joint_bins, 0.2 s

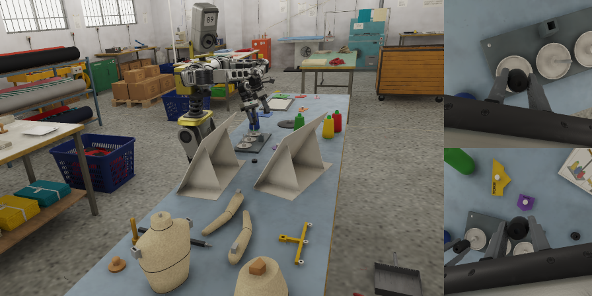R joints 104 53 -103 113 83 -66 37, 477 -177 231, 34 16 -93, 43 -90 0, 33. L joints 87 17 -110 119 -125 69 -99, 356 -18 109, 32 -19 -93, -51 -86 0, 30. Torso joints 455. Base. Camera 880 -1898 712, -34 86 -37, 94 34 -6

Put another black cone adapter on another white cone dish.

128 128 128 128 128 128 128 53 119 126 121 122 117 123 130 47 128 128 128 128
